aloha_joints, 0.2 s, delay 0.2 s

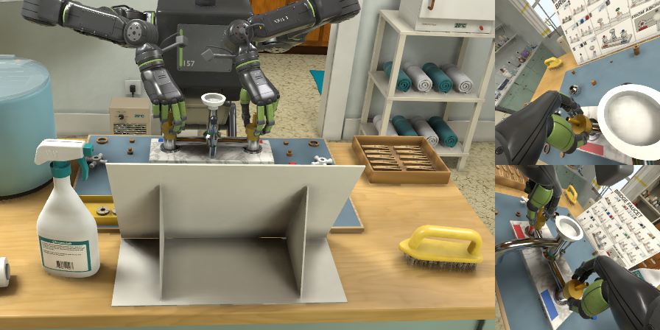R joints 121 41 -108 109 -90 55 -141, 492 -96 99, 0 0 -100, 85 53 0, 31, tips 14 24 124, 24 69 126, 6 69 125, -10 40 63, -21 39 57. L joints 125 24 -113 106 84 -87 109, 492 107 99, 0 0 -100, -85 -53 0, 30, tips 17 -24 124, 24 -69 125, 6 -70 125, -10 -40 63, -21 -39 57. Torso joints 281. Base. Camera 1774 -73 744, -86 11 -50, 9 99 7
[2.189, 0.424, -1.969, 1.851, 1.462, -1.513, 1.904, 0.32, 0.017, -0.024, 0.124, 0.024, -0.069, 0.125, 0.006, -0.070, 0.125, -0.010, -0.040, 0.063, -0.021, -0.039, 0.057, 2.105, 0.724, -1.893, 1.902, -1.579, 0.953, -2.457, 0.32, 0.014, 0.024, 0.124, 0.024, 0.069, 0.126, 0.006, 0.069, 0.125, -0.010, 0.040, 0.063, -0.021, 0.039, 0.057, 0.281, 0.000, 0.000, 0.000]

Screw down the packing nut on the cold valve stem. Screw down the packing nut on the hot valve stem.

[2.139, 0.689, -1.912, 1.958, 1.402, -1.111, 1.129, 0.16, 0.018, -0.057, 0.112, 0.022, -0.051, 0.120, 0.006, -0.052, 0.118, -0.010, -0.040, 0.059, -0.021, -0.040, 0.053, 2.214, 0.495, -1.985, 1.919, -1.730, 1.309, -1.511, 0.16, 0.019, 0.057, 0.112, 0.021, 0.049, 0.120, 0.005, 0.053, 0.119, -0.010, 0.040, 0.059, -0.021, 0.040, 0.053, 0.282, 0.000, 0.000, 0.000]
